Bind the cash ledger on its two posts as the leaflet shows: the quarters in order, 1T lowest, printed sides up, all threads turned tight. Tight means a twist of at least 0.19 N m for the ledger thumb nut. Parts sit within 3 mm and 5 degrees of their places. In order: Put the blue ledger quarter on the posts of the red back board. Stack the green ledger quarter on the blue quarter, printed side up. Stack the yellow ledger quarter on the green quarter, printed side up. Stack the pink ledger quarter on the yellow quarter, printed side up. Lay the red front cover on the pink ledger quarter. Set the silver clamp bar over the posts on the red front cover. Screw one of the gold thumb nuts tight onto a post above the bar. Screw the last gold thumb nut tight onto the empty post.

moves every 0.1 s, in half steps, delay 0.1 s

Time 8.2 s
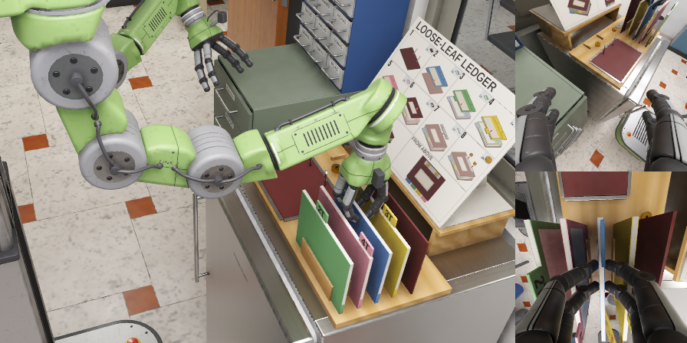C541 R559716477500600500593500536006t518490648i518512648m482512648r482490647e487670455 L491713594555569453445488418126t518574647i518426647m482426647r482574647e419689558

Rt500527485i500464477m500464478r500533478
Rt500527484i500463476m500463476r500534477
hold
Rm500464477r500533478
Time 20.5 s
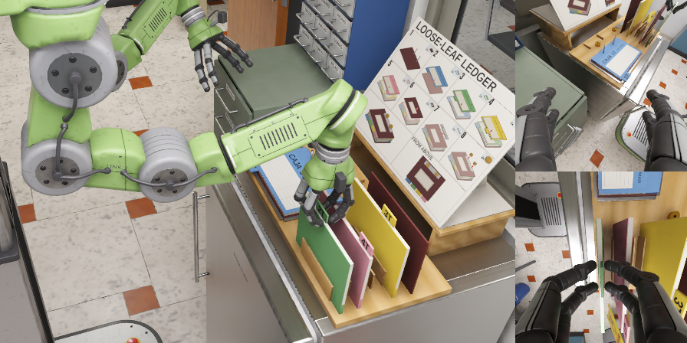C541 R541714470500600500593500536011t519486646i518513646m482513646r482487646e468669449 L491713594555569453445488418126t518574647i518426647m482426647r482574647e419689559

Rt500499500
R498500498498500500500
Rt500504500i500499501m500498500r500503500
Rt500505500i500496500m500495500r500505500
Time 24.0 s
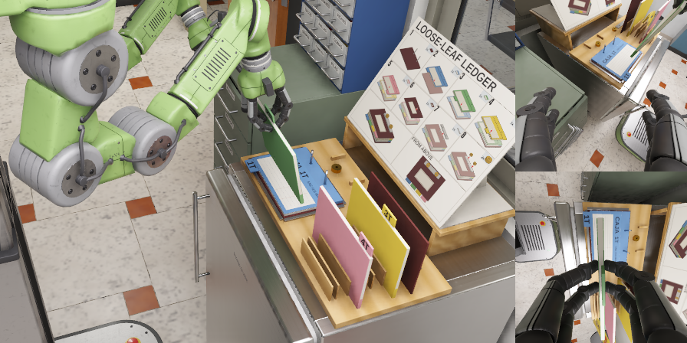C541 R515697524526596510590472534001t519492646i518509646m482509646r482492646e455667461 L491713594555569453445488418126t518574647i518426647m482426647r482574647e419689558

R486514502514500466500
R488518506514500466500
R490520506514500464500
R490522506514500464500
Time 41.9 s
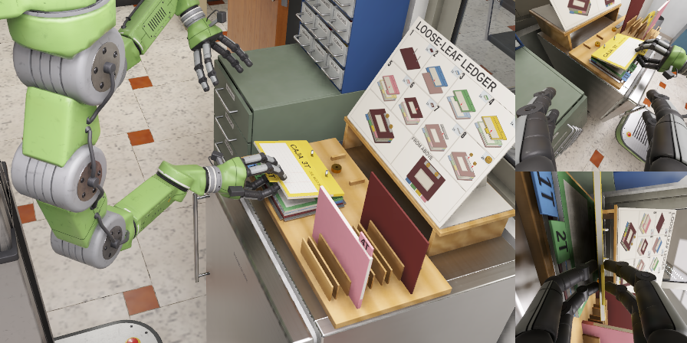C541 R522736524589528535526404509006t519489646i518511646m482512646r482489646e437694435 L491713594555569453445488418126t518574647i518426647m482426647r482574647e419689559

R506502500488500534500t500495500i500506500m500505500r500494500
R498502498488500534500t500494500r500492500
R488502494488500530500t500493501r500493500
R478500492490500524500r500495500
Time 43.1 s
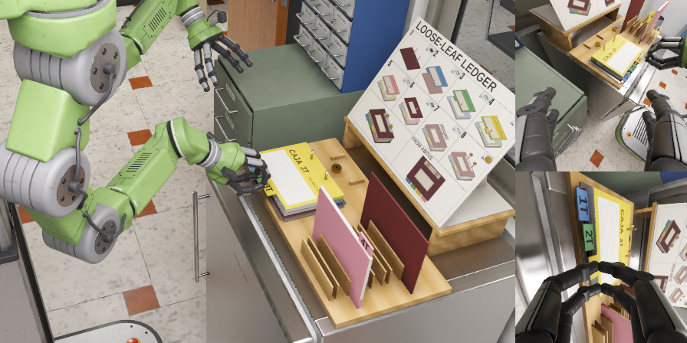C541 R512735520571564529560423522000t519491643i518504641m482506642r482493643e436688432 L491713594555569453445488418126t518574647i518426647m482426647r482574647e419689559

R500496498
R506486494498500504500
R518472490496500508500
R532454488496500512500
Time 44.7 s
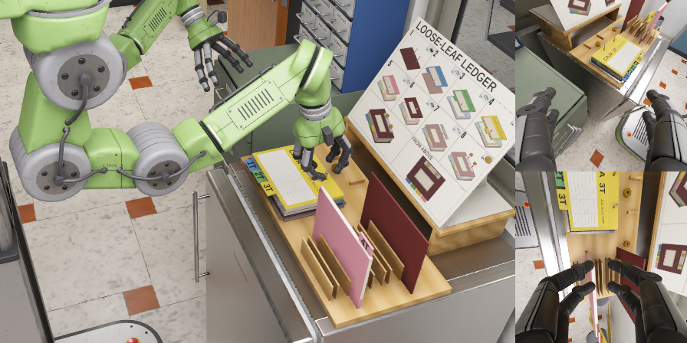C541 R544701491521597509591477535019t519483646i518518647m482517647r482483647e465667453 L491713594555569453445488418126t518574647i518426647m482426647r482574647e419689558

R525502428490500524500
R515504446492500516500
R508502466494502510500
R502500482496502506500
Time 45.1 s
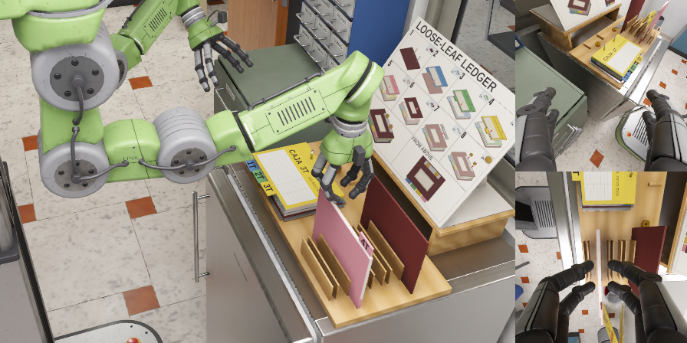C541 R549702474502600502593498536019t519483646i518518647m482517647r482483647e477658452 L491713594555569453445488418126t518574647i518426647m482426647r482574647e419689558

hold
hold
hold
hold
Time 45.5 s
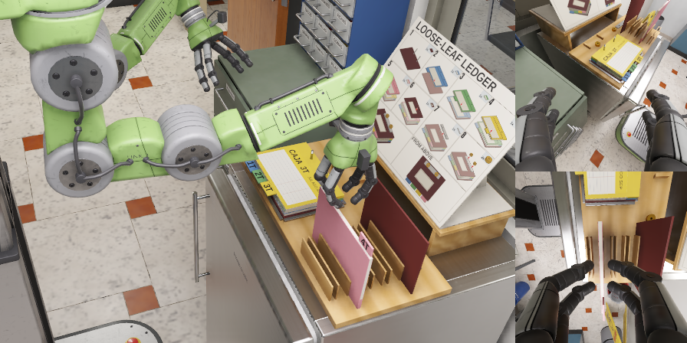C541 R550702473500600500594500535019t519483646i518518647m482517647r482483647e478658452 L491713594555569453445488418126t518574647i518426647m482426647r482574647e419689558

hold
R498502500
hold
hold
hold
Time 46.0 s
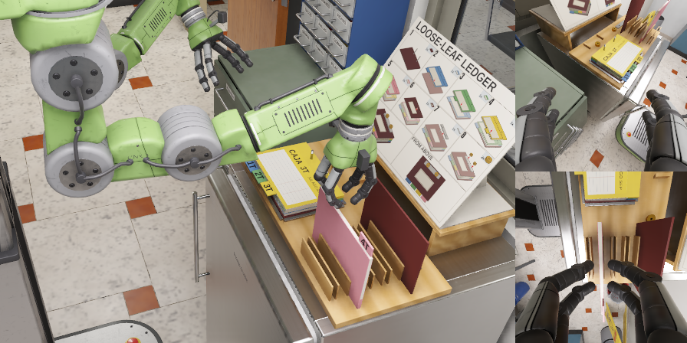C541 R550702473500600500594500535019t519483646i518518647m482517647r482483647e478658452 L491713594555569453445488418126t518574647i518426647m482426647r482574647e419689558

R498514498t500501500i500497499m500498499r500503499
R500530498500498498500t500506498i500490497m500490497r500510497
R500542498t500501500i500497499m500498499r500503499
R498546498t500506498i500491497m500491497r500509497
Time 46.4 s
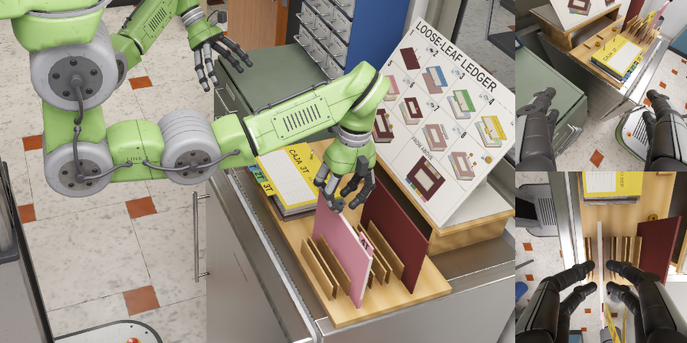C541 R550707473500600500593500536011t519486645i518513645m482513645r482488645e477660452 L491713594555569453445488418126t518574647i518426647m482426647r482574647e419689558

R498540498500500500500t500498502i500504502m500504502r500496502e500528500 Le502498502
R498530498t500499501
R498516498r500494502
R498504498t500499500
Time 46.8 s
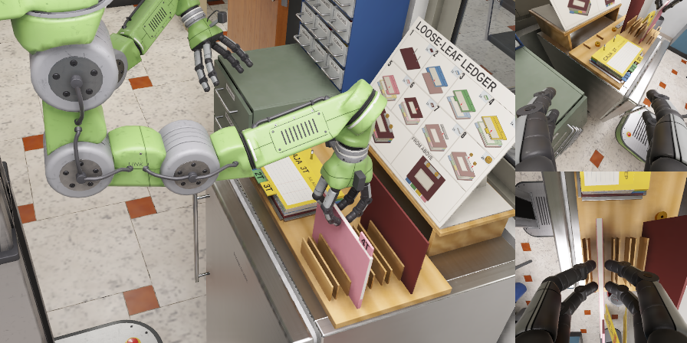C541 R550715473500600500593500536014t519485647i518515647m482515647r482486647e477666452 L491713594555569453445488418126t518574647i518426647m482426647r482574647e419689558

Ri500501500r500499500
Rt500503500i500497500m500497500r500503500
Rt500505500i500494500m500495500r500505500
Rm500495500r500505500
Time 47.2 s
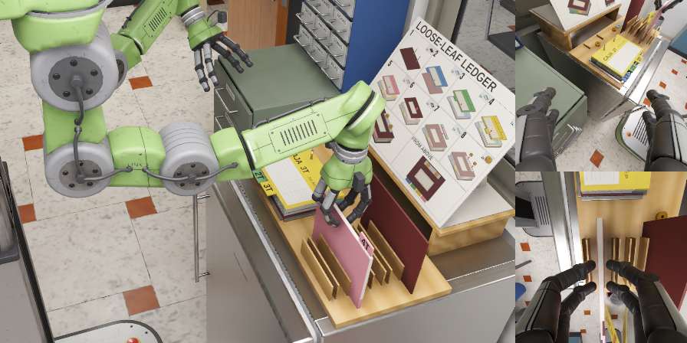C541 R550715473500600500593500536012t519486646i518514647m482514647r482486647e476666452 L491713594555569453445488418126t518574647i518426647m482426647r482574647e419689558

Rt500505500i500494500m500495500r500505500
Rt499500500i500497500m500494500r500505500
Rt500504498i500493497m500493497r500507497
Rt500514493i500479489m500480490r500520490
Rt500523487i500468480m500469480r500532480
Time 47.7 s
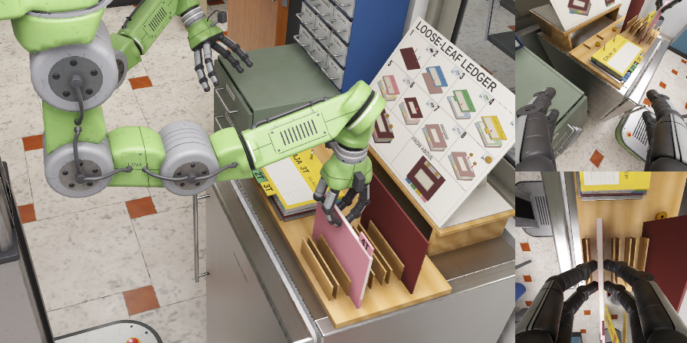C541 R550715473500600500593500536004t518489647i518510647m482510647r482490647e476666452 L491713594555569453445488418126t518574647i518426647m482426647r482574647e419689558

Rt500525486i500465477m500466477r500535477
hold
Rm500467478
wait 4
R498496498
R498494498
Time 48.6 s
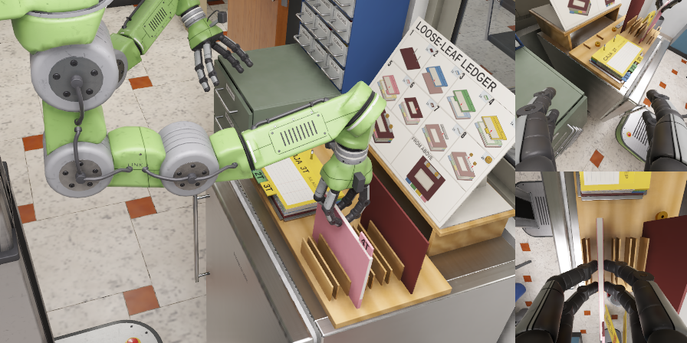C541 R550715473500600500593500536001t518491646i518509646m482508646r482491646e476666452 L491713594555569453445488418126t518574647i518426647m482426647r482574647e419689558

hold
hold
hold
R498480498
R498460498
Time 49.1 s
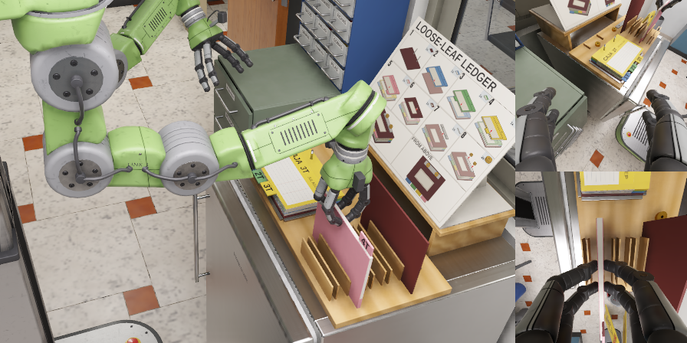C541 R550715473500600500593500536001t518491646i518509646m482508646r482491646e476666452 L491713594555569453445488418126t518574647i518426647m482426647r482574647e419689558

R498436502
R492420510
R478430538500500498500
R465454568500500496500
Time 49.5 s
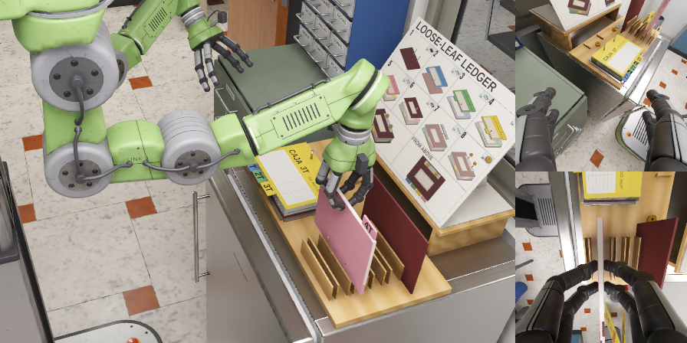C541 R549703474501600500593499536001t519491646i518509646m482508646r482491646e477659452 L491713594555569453445488418126t518574647i518426647m482426647r482574647e419689558

R457474586502500496500
R453488594502500496500e482500530 Le502498502
R453494596502500496500
R453496596502500496500
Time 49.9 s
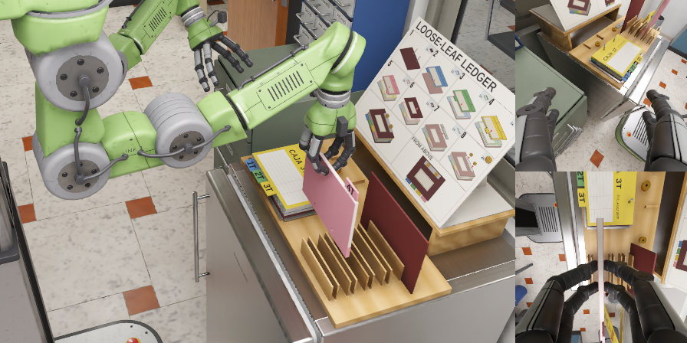C541 R540696495505600501593495536001t519491646i518509646m482508646r482491646e471656460 L491713594555569453445488418126t518574647i518426647m482426647r482574647e419689558

R455496594504500496500
R453496592504500494500
R451494589506500488500
R449496579510500480500
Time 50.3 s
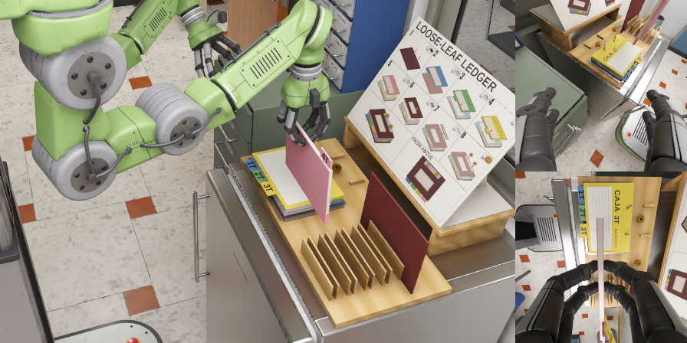C541 R531696514508600502593492536001t519491646i518509646m482508646r482491646e469655465 L491713594555569453445488418126t518574647i518426647m482426647r482574647e419689558

R455502550512500472500
R464506520514500468500
R472508504514498466500
R476512500514498466500
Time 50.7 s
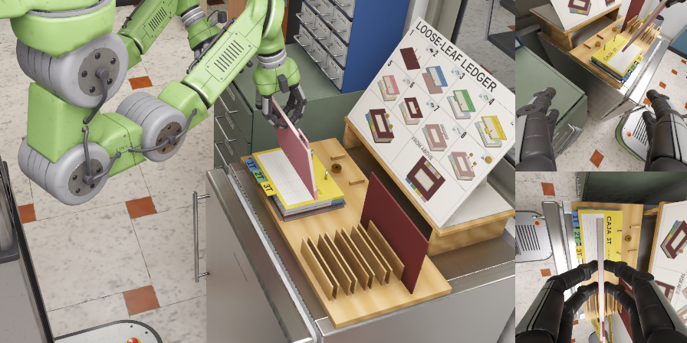C541 R523696527527596510590471534001t519491646i518509646m482508646r482491646e459662464 L491713594555569453445488418126t518574647i518426647m482426647r482574647e419689558

R478516500514500466500
R478518500514500466500
R478520502514500466500
R480522502514500464500
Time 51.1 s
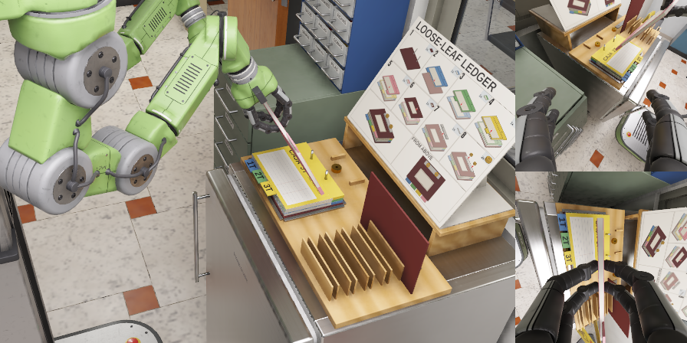C541 R518700528553582520577443530001t519491646i518509646m482508646r482491646e446674451 L491713594555569453445488418126t518574647i518426647m482426647r482574647e419689558

R484526502514500464500
R486528504514500464500
R488530504514500464500
R490532504514500464500
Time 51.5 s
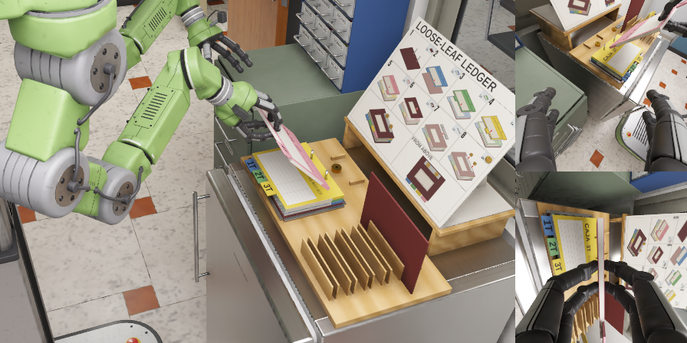C541 R515705529572563527559423523001t519491646i518509646m482508646r482491646e440681441 L491713594555569453445488418126t518574647i518426647m482426647r482574647e419689558

R492534506514498464500
R494534508514498464500
R496536508514500464500
R500536510514500464500
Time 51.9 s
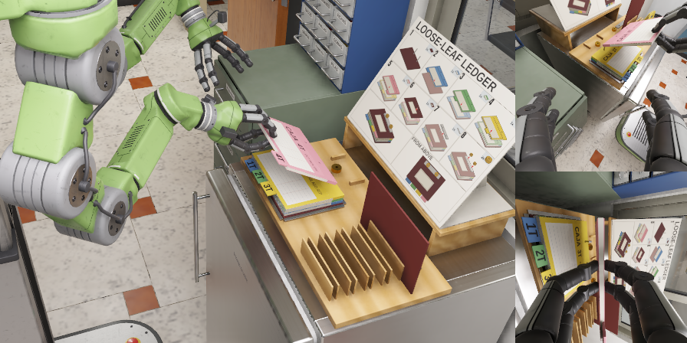C541 R514712531585543532540410516001t519492646i518509646m482508646r482491646e439685437 L491713594555569453445488418126t518574647i518426647m482426647r482574647e419689558

R502538510514500466500
R504540510514500466500
R504546508512498470500
R500550506510498476500
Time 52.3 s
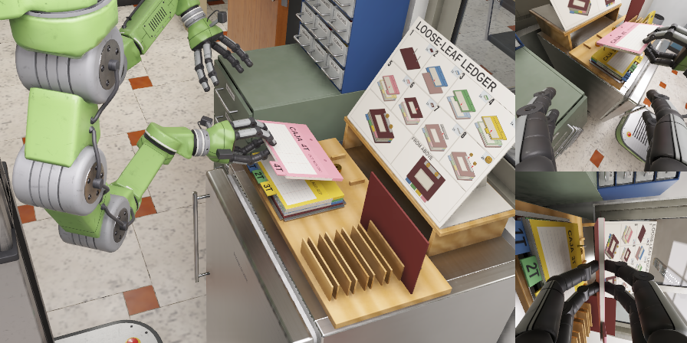C541 R515720534592517534516401506001t519492645i518509646m482509646r482491646e440691440 L491713594555569453445488417126t518574647i518426647m482426647r482574647e419689558

R498544500506498482500
R498532498504500490500
R500516496502500494500
hold
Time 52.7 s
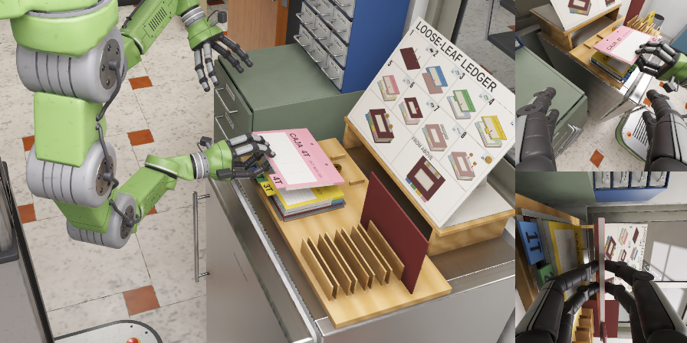C541 R516729535593503536502400501001t519492645i518509646m482509646r482491646e441695445 L491713594555569453445488417126t518574647i518426647m482426647r482574647e419689558

hold
hold
hold
hold
hold
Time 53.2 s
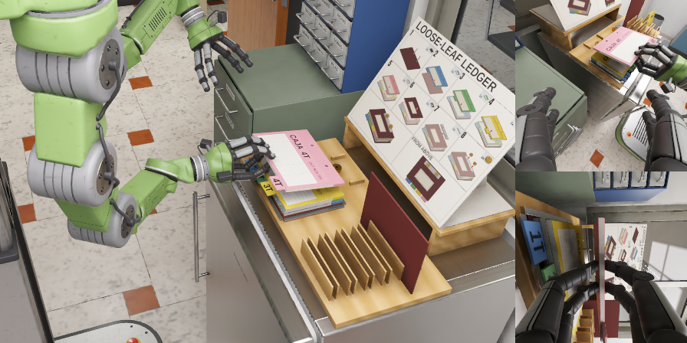C541 R516730535593502536501400501001t519492645i518509646m482509646r482491646e441695445 L491713594555569453445488418126t518574647i518426647m482426647r482574647e419689558

R500498496
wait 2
R498498498
R498500498
R502504500
R504508502498500500500
